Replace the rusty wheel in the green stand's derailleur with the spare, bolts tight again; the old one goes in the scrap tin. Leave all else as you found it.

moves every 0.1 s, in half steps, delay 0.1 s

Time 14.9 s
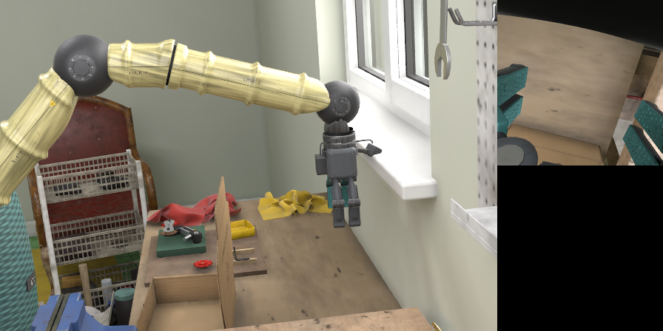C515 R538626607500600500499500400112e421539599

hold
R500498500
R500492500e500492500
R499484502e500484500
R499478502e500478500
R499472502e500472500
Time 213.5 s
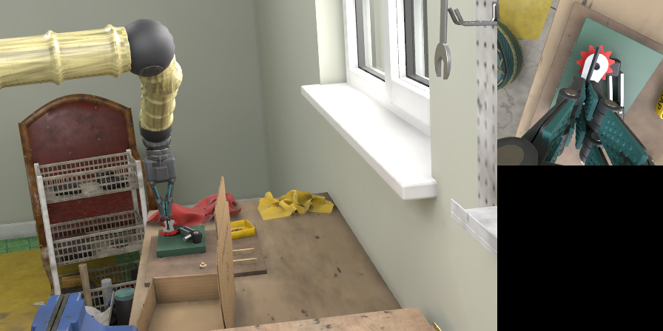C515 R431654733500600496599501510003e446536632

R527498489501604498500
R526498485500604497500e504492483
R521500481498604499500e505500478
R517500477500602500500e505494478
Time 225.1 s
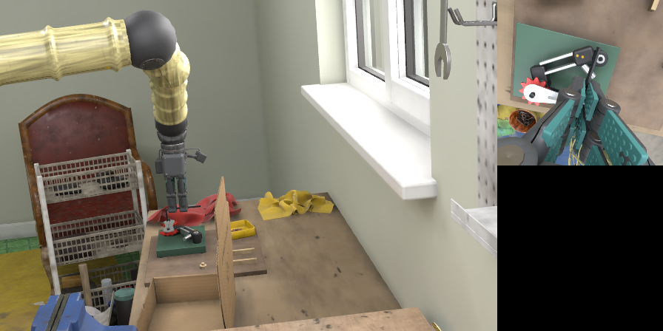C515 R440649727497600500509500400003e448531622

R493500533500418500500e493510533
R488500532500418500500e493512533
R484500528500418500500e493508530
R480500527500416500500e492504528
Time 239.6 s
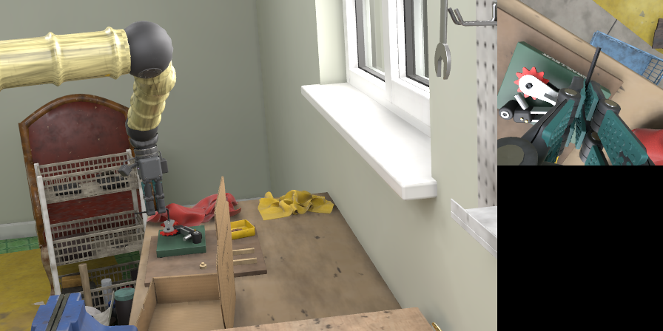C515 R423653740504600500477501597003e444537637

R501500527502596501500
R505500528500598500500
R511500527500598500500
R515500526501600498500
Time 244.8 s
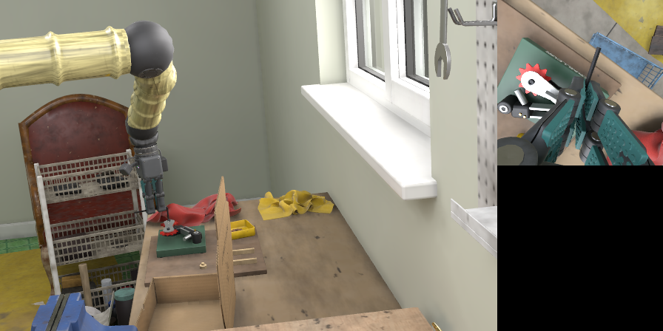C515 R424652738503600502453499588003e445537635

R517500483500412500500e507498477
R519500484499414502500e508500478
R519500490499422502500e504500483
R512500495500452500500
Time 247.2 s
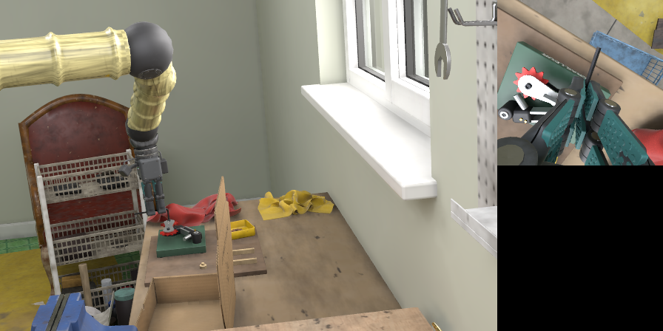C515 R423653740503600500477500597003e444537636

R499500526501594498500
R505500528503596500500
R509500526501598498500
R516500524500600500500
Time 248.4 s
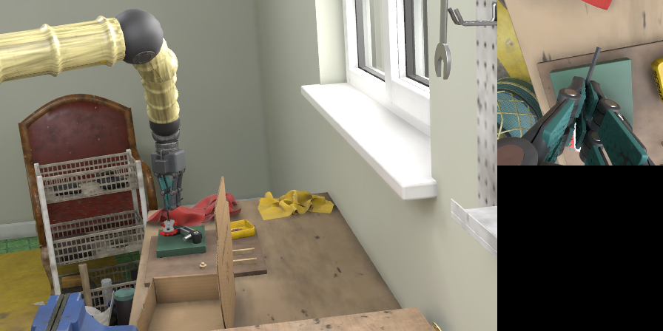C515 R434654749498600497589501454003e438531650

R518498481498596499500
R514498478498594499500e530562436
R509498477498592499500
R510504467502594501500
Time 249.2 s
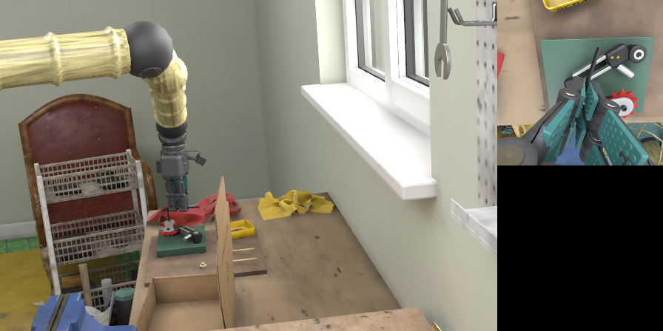C515 R439653740497600501468500405003e445537635

R486504480500582500500e503482487
R486504486500564500500e502488491
R486502491498546499500e501496496
R493498496497524500500e500496500
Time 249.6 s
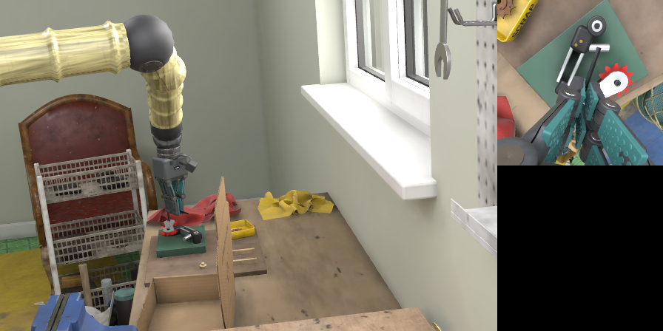C515 R436653736498600504423501436003e446534631

R499490502499502502500e499492504
R508490506500466503500e500502500
R512496513499432502500e498514509
R516496519499418502500e497516513
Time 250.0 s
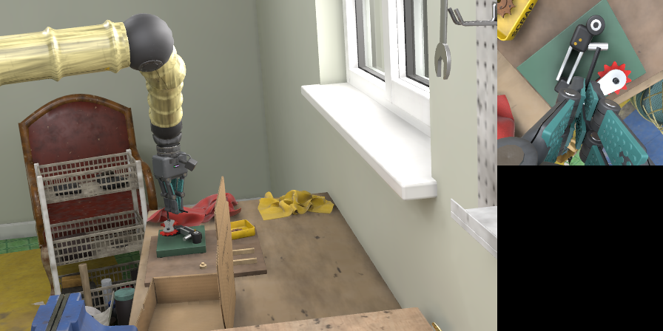C515 R437652736497600502431500427003e446533631

R512500523500414500500e496518517
R506500526500412500500e493514520
R502498525500412500500e495512525
R499500523501412498500
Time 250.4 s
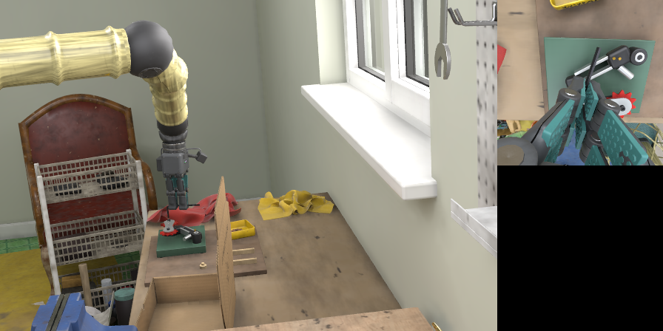C515 R439652742496600499490499400003e445537635

R495500525501410498500
R491500526498406499500
R484498525498404499500
R480498520500404500500
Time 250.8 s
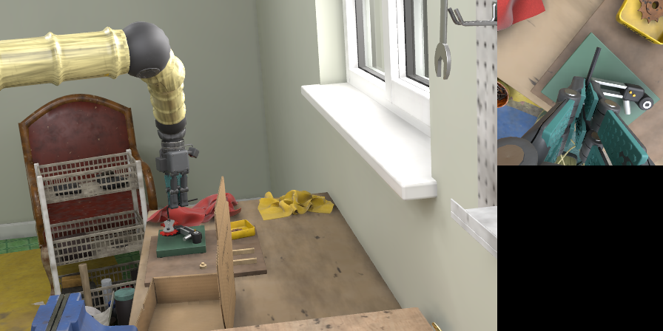C515 R438652747498600497557499418003e442537642

R479500516500402500500
R476502513499400502500
R472500508499400502500
R469498503500398500500
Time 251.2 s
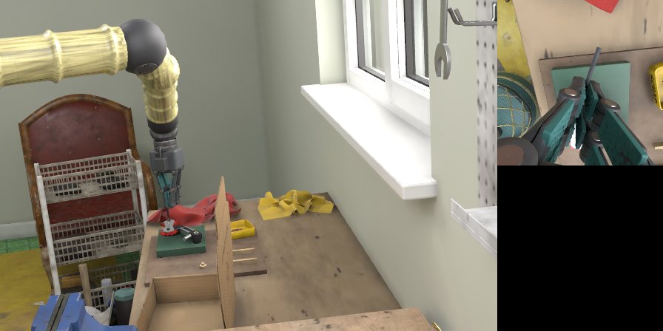C515 R433652750500600496598499478003e440536647

R469498497500396500500
R472500492499398502500
R475502486499398502500
R479500482499398502500e523550451
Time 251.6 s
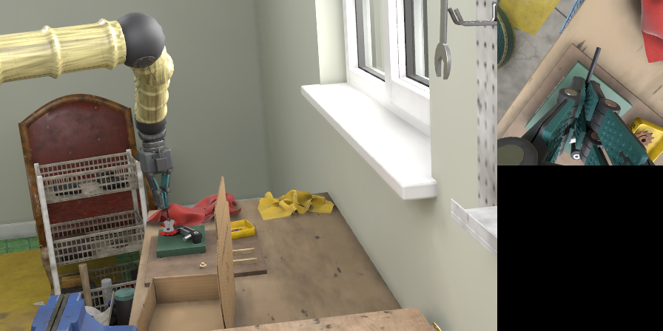C515 R426652749503600497584499554003e439533649

R481498476500398500500e524552444
R489502470502400501500e514514462
R492498475499402502500e509490474
R495500475499404502500e511492475
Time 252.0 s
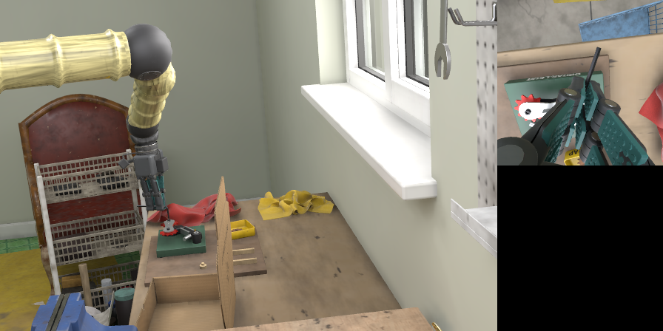C515 R423652744504600500523499597003e443538641

R499504473499404502500e510496472
R509498474499408502500e510496469
R512498476499410502500e509498471
R512502479500410500500e508500472
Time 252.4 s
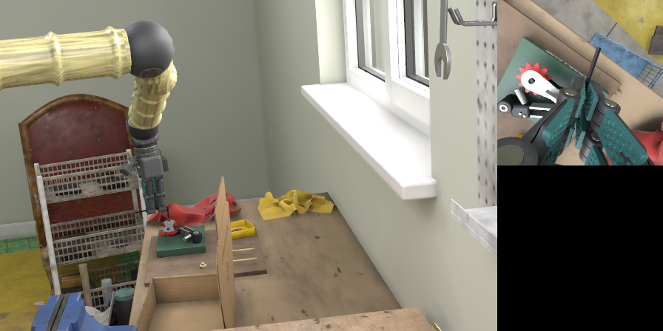C515 R424652738503600502453499588003e445537635

R514500483500412500500e508498475
R517500486500414500500e507500480
R520500488499422502500e506500481
R514502493499452502500
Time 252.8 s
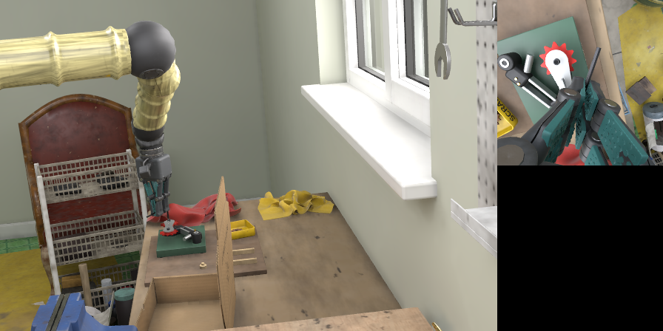C515 R428652735501600504409499541003e446537629

R503502500500482500500
R499504502501498498500
R497504503500506500500
R496504502500512500500
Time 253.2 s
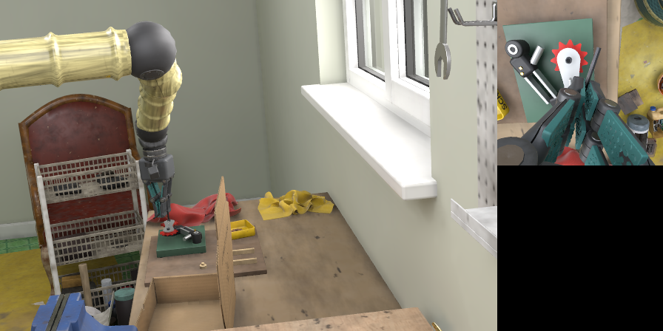C515 R429653734500600504404499529003e447537628

R494504500500516500500
R497504500500506500500
R500502500500492500500
R501500498500490500500
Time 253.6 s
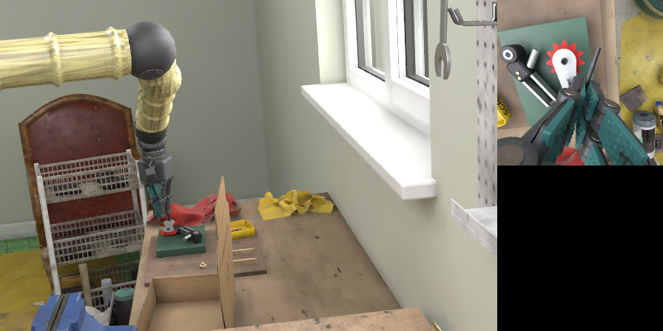C515 R428654734501600504406499534003e446537629

hold
hold
R495500503498518499500e500502506
R489500504498538499500
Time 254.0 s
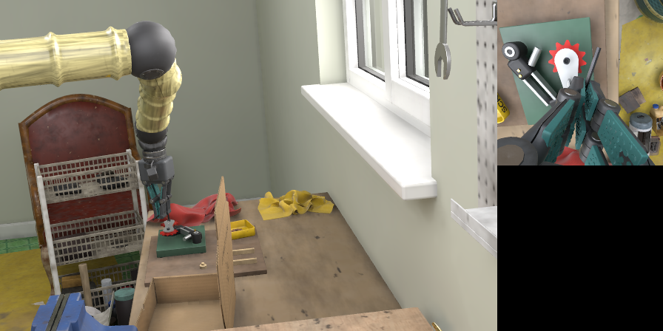C515 R428654734501600504405499533003e447537629

R484500510498560499500e498504514
R481500513500576500500e496504517
R482500519500584500500e493502523
R485500521500588500500e495506525
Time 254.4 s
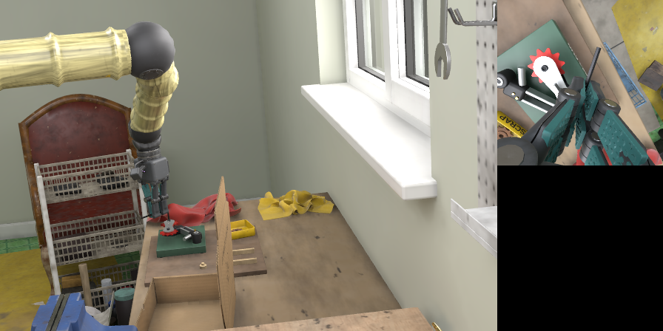C515 R425654736503600502432500573003e446537632

R488500524500590500500e492510525
R492498525502592501500e492510525
R496498526503594500500e492510525
R501500527501594498500e489506525
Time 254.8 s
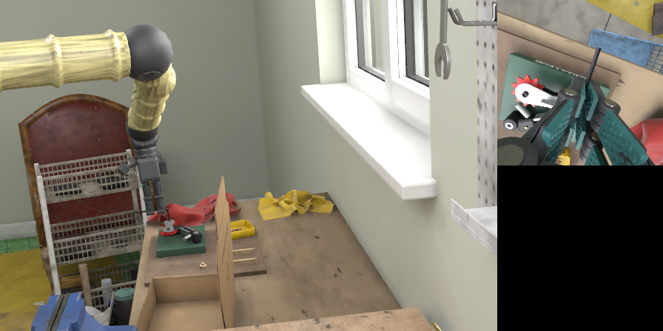C515 R423654742503600499495501600003e444539638

R505500528501596498500e490506528
R511498527503600500500e492508522
R515500523501600498500e493510518
R520500520502600501500e495510512
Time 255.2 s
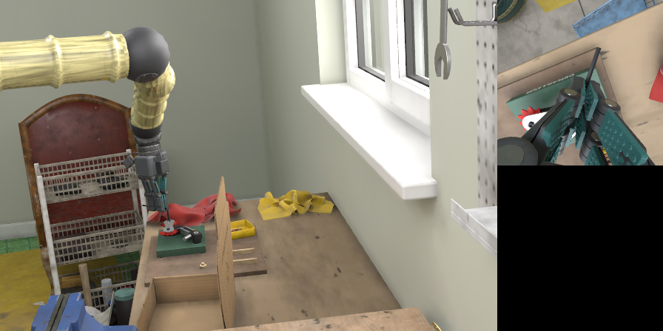C515 R425654747503600497564500577003e441540643

R524500515503602500500e498510506
R525500511501602498500e499506502
R527500505501602498500e500502500
R528500500501602498500e502502494
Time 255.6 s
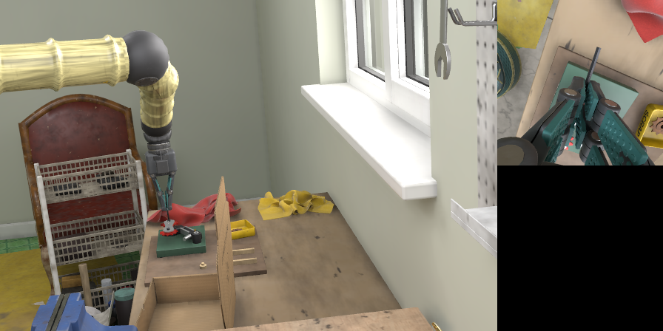C515 R430654750500600496600501510003e441542645

R528500495501600498500e505500488
R526500488501600498500e506494487
R523498485500598497500e507496482
R520500480498596499500e508496478
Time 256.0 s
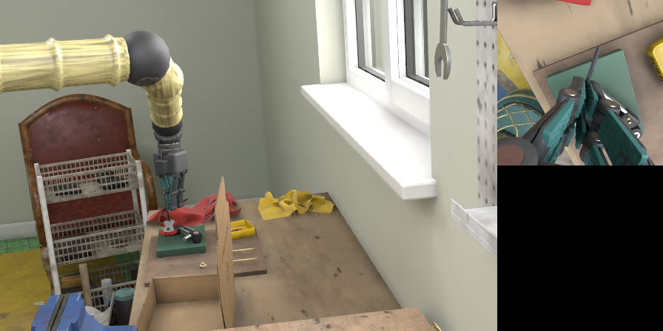C515 R436654749497600498578501438003e441542643

R515500476500594500500e509492477
R509500474501592498500e509488477
R505500475500590500500e508488478
R501500474500590500500e507486482
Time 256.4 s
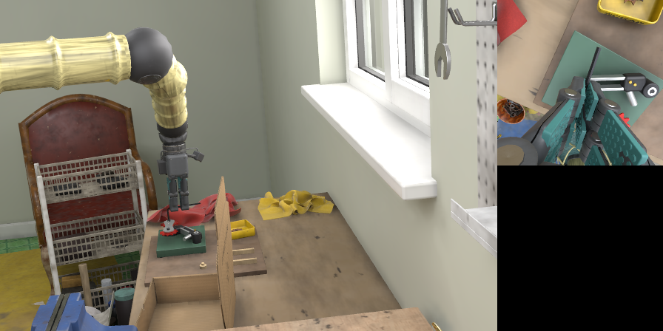C515 R439654744497600500519501402003e444540638

R495500475498588499500e507486480
R491498477498586499500e507484482
R490500478499586502500e507484482
R486500483500582500500e503484487
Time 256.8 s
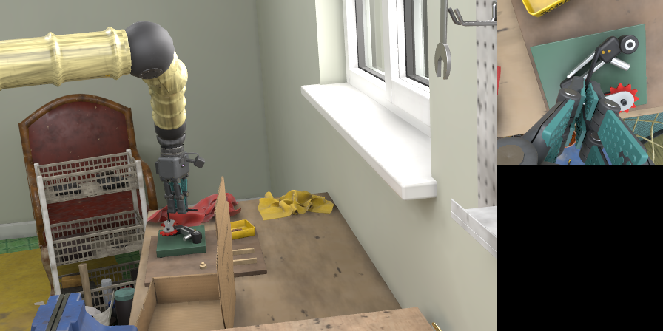C515 R438654738497600502453500411003e445537633

R486500486500566500500e502486491
R489498491499546502500e501492496
R494494498499524502500
R499488502500502500500
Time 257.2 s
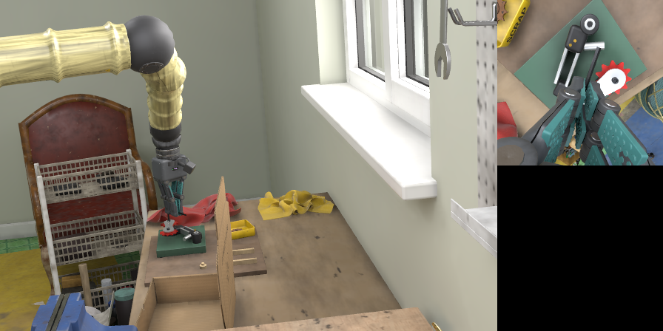C515 R436654736498600503420500440003e446534631

R506488508500466500500
R512494513499434502500e499514504
R513500519499418502500e498524509
R512502523499414502500e496518517
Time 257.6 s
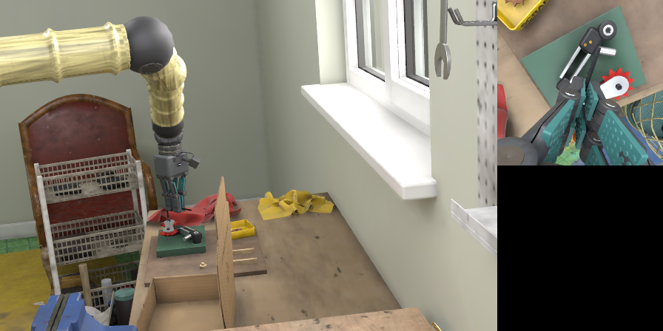C515 R438652737497600501444499417003e446534632

R508500525500414500500e495512525
R505498525500412500500e492510522
R499498526500410500500e492514525
R494500526500410500500
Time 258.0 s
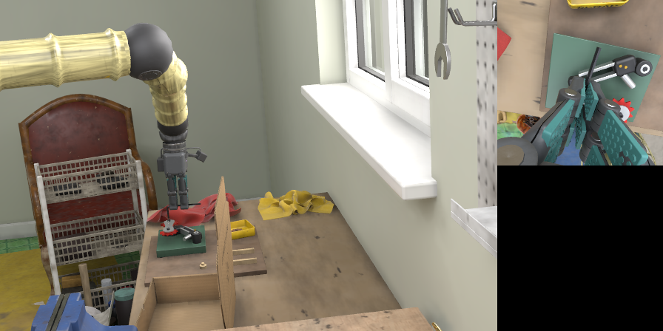C515 R439652743496600499507499400003e444538636

R491502523500408500500
R486498525500404500500e492512519
R479498522500402500500e493516518
R479500516500402500500e493506518
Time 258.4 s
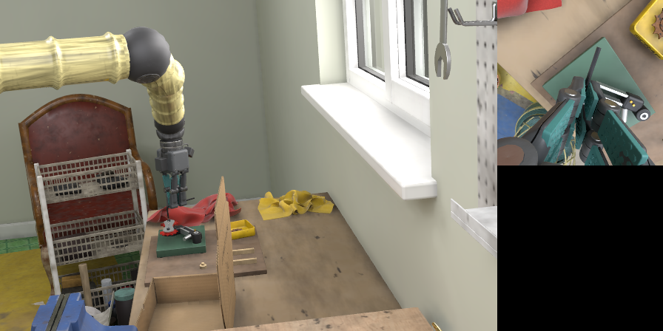C515 R437652748498600497571499429003e442540642

R476500513500402500500e494500513
R471502507500400500500e497504510
R469500503500398500500e499500502
R470498495500396500500e500496503
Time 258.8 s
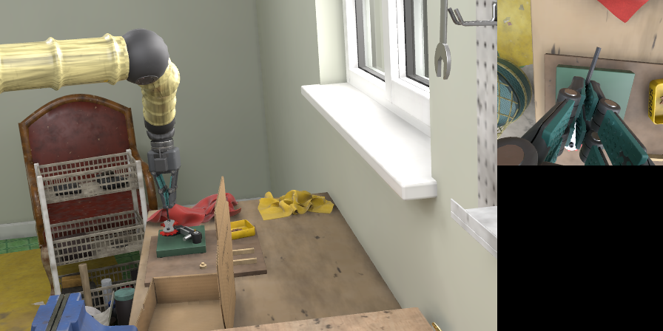C515 R431652750501600496600499498003e441541645

R474500491499396502500e502494494
R473502485499398502500e505496488
R479496482499398502500e506492484
R480500478499398502500e507492482
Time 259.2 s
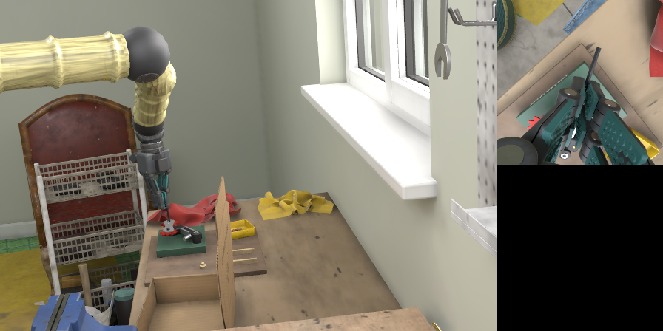C515 R425652748503600498572499569003e441540644

R484502476500400500500e508492478
R492502472499402502500e510492472
R501496474500404503500e510494469
R500500472499406502500e510496469
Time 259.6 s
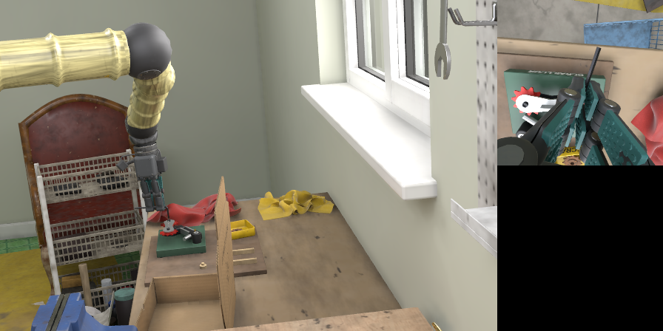C515 R423653743504600501504499600003e443538639

R506498474500408500500e510490472
R509502477500408500500e509496474
R514500480499410502500e508496475
R518500481499412502500e507500477
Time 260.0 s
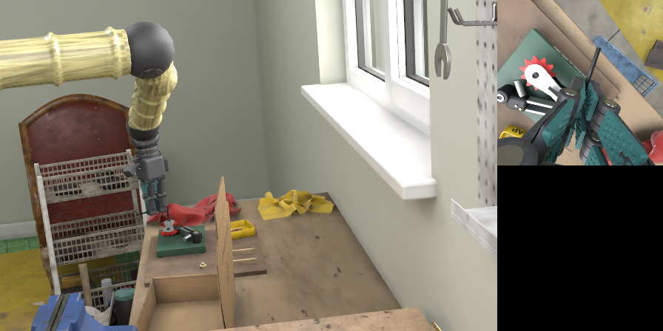C515 R424652737503600503439499579003e445537633

R519502484500414500500e507502480
R519500490500422500500e506500484
R511500496500452500500e502500491
R503502500
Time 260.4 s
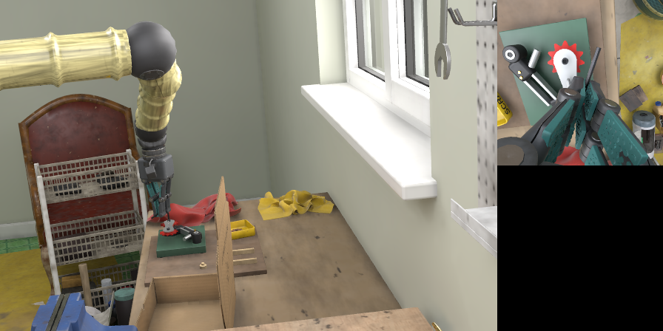C515 R429652734500600504405499531003e447537628

R499504502
R499504502500504500500
R496504502500512500500
R494504500500516500500
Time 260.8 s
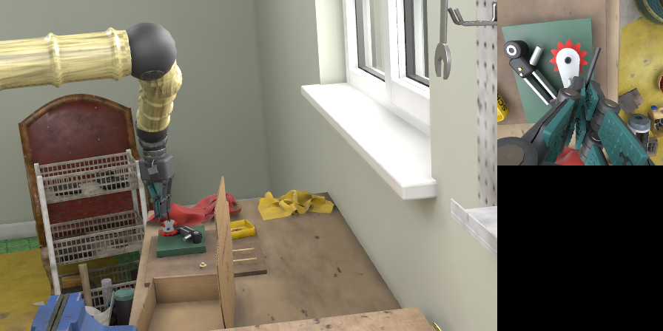C515 R429653734500600504405499530003e447537628

R497504500500506500500
R502502501499492502500
R503498500499490502500
hold
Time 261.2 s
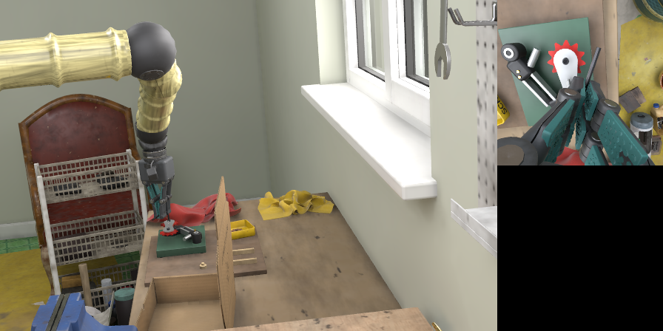C515 R428654734500600503405499532003e446537629

R498500499501500498500
hold
hold
R493500502498520499500
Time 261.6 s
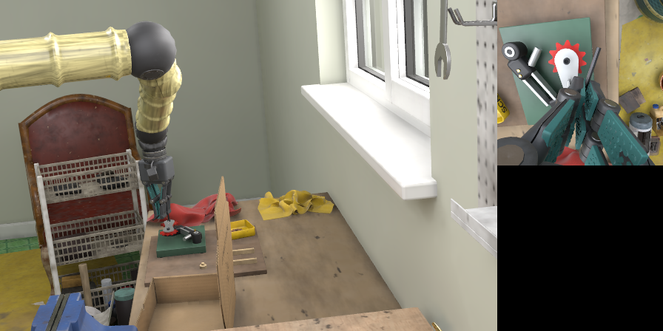C515 R428654734501600504405499531003e447537629

R488500505498542499500e499504510
R484500510498562499500e498506514
R481500516500580500500e497506519
R482500519500590500500e493504523
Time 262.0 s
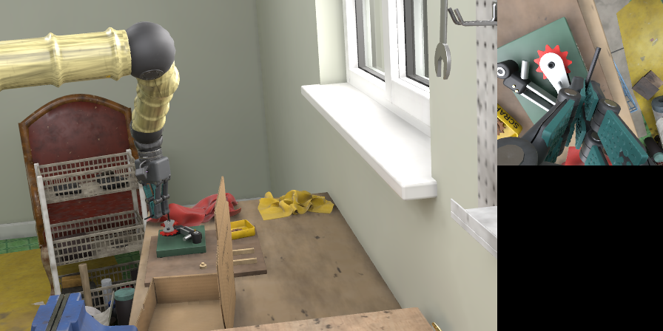C515 R426654736503600502423501563003e446537631

R483500523500592500500e492508525
R488500527500594500500
R492500528503596500500
R498500527503598500500
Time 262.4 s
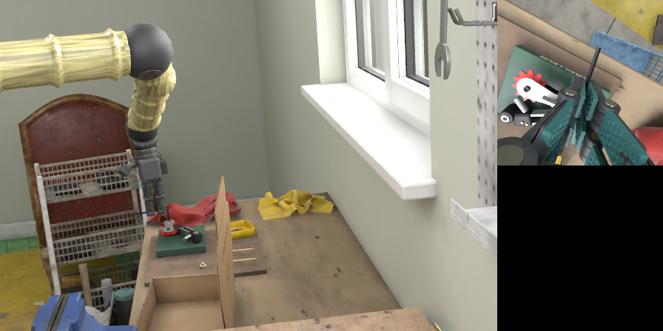C515 R423654741504600500483501599003e444538637

R502500528501600498500
R510498529500604500500
R514498527501604498500
R519498524501606498500
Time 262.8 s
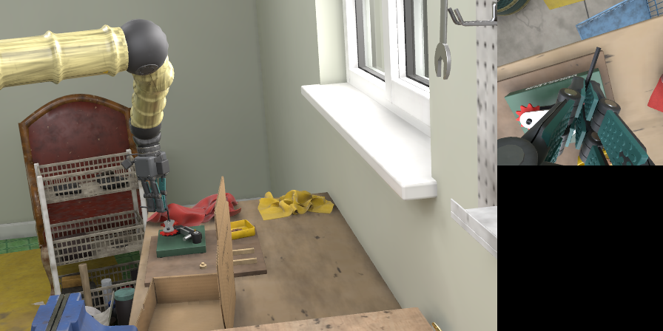C515 R424654747502600497557501582003e441536645

R524498518501606498500
R527498512501606498500
R529498506503606497500
R530498502500606497500
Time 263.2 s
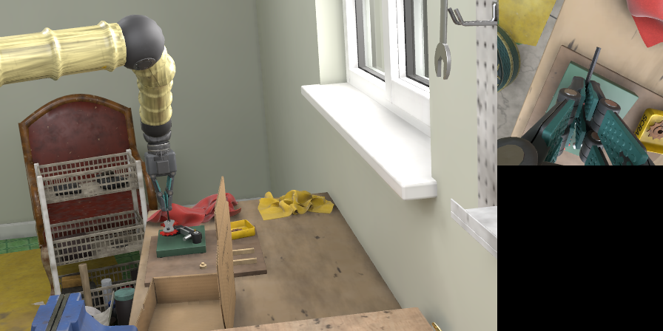C515 R430654750499600496599501516003e439534650

R528498495500606497500
R526498491500604497500
R524498484500602500500
R521498478500602500500
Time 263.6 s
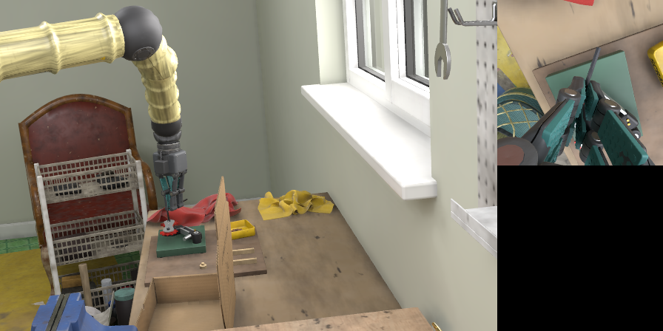C515 R436654749497600497580500440003e438529651

R515500476500600500500e531558432
R511500475498596499500
R509502468500594500500
R501500477500580500500
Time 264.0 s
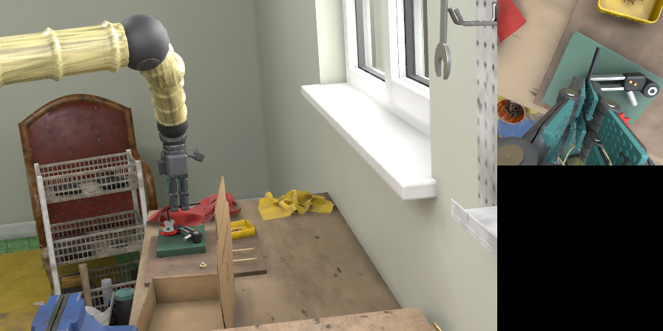C515 R439654744496600500518500402003e442534642

R496500483498566499500
R494498485498560499500
R493500484500560500500e523566438
R493500484502558501500e526576433
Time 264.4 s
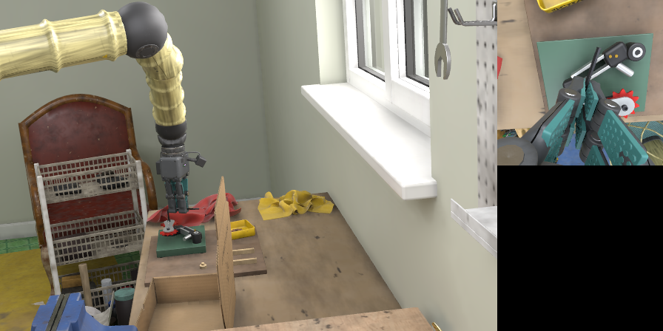C515 R439654740498600501467500406003e442527641

R491502482503558503500e511526465
R489500488500556500500e504498485
R486502491498552499500
R492502494499532502500
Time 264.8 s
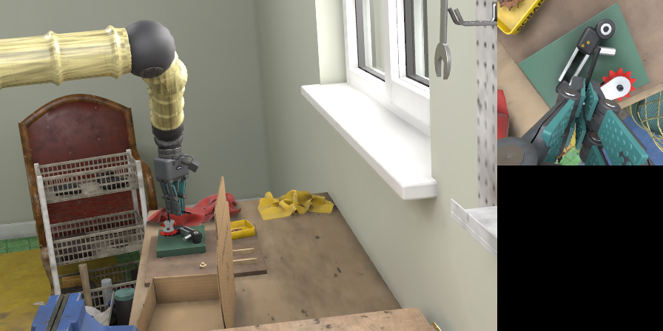C515 R437654736498600503430501429003e446536631

hold
R499502502500502500500
hold
hold
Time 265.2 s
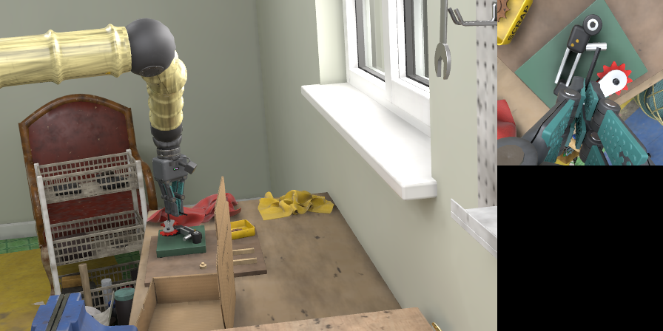C515 R436654736498600503423500436003e446535630

hold
R500500500
hold
R500498500
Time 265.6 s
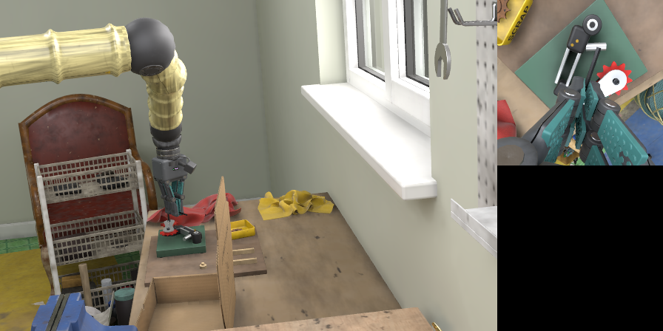C515 R436654736498600503423500436003e446535631

R499496502
R499494502
R500492500
R500490500
